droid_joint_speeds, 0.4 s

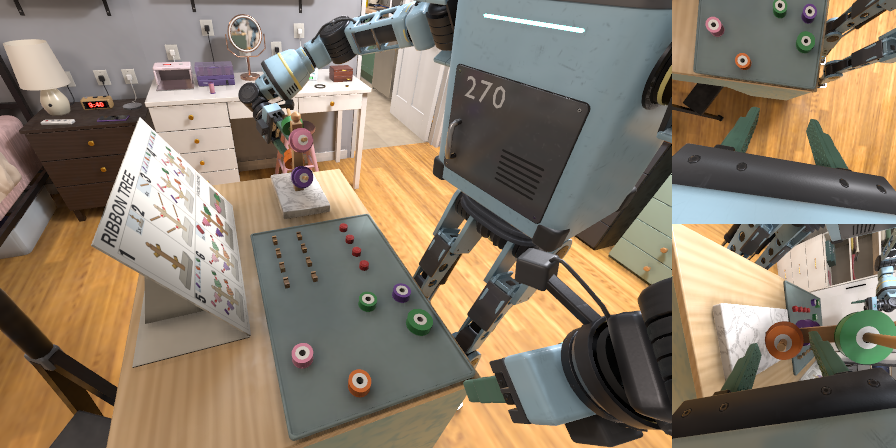R joints 62 70 -84 59 150 -95 -36, 337 -458 116, -19 88 -44, -3 44 90, 63. L joints 67 68 -62 108 99 -83 111, 391 316 193, -9 -37 -93, -97 25 -1, 63. Torso joints 509. Base. Camera 637 368 530, -39 -68 -62, -88 47 4

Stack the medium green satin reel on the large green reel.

[0.32, -0.30, 0.07, -0.57, -0.25, -0.37, 0.20, 0.42, 0.00, 0.00, 0.00, 0.00, 0.00, 0.00, 0.00, 0.43, 0.000, 0.000, 0.000, 0.000]
